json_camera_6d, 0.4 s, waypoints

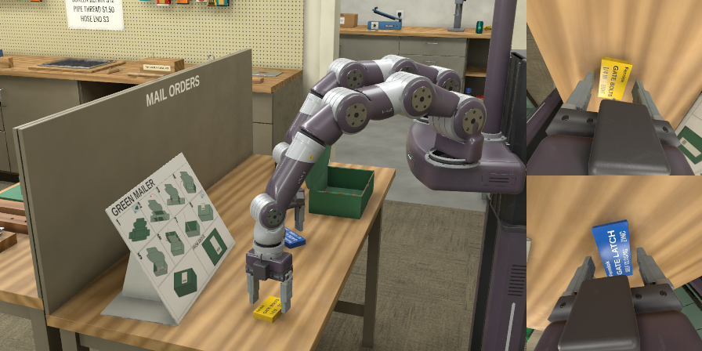R 67 156 1704, 1 94 34, 85 -19 50, 78. L 15 286 1348, 2 94 34, -87 -15 46, 72. Base. Camera 752, -1 -94 -34
{"right": {"position": [0.067, 0.156, 1.704], "rotation": [-0.532, -0.282, 0.799, 0.847, -0.187, 0.498], "gripper": 0.078}, "left": {"position": [0.015, 0.286, 1.348], "rotation": [-0.486, 0.306, -0.819, -0.874, -0.148, 0.463], "gripper": 0.072}, "base": [0.000, 0.000, 0.000]}

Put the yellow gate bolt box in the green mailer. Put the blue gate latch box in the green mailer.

{"right": {"position": [0.068, 0.171, 1.711], "rotation": [-0.539, -0.280, 0.794, 0.842, -0.183, 0.507], "gripper": 0.078}, "left": {"position": [0.015, 0.301, 1.353], "rotation": [-0.488, 0.301, -0.819, -0.873, -0.156, 0.463], "gripper": 0.072}, "base": [0.000, 0.000, 0.001]}
